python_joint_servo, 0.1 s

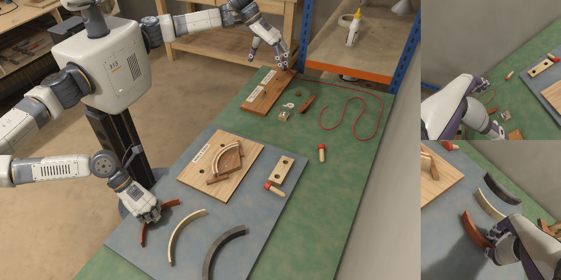R joints 98 82 -114 128 -133 56 -115, 469 -335 45, 0 0 -100, 100 -5 0, 4, tips 15 36 125, 24 55 126, 6 55 125, -10 40 66, -21 39 60. L joints 90 46 -58 102 66 -98 47, 585 220 297, 0 0 -100, -100 0 0, 96, tips 15 12 123, 21 -106 124, 4 -106 125, -13 -107 122, -28 -104 102. Torso joints 697. Base. Camera 950 -604 831, -44 56 -70, 84 54 -10
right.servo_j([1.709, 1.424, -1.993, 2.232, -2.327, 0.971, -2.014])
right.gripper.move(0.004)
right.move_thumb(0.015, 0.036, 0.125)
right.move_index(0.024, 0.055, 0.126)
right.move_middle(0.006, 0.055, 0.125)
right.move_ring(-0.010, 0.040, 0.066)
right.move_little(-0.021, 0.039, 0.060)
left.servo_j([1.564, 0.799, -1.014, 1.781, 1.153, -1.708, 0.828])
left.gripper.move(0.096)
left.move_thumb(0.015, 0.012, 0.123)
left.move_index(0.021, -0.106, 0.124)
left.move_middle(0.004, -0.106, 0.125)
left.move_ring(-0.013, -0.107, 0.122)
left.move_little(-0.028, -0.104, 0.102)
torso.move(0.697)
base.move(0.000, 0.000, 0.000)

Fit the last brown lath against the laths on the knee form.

right.servo_j([1.757, 1.432, -1.946, 2.257, -2.243, 1.035, -2.057])
right.gripper.move(0.000)
right.move_thumb(0.017, 0.056, 0.118)
right.move_index(0.022, 0.050, 0.123)
right.move_middle(0.005, 0.046, 0.121)
right.move_ring(-0.010, 0.040, 0.063)
right.move_little(-0.020, 0.039, 0.057)
left.servo_j([1.564, 0.801, -1.014, 1.782, 1.153, -1.708, 0.828])
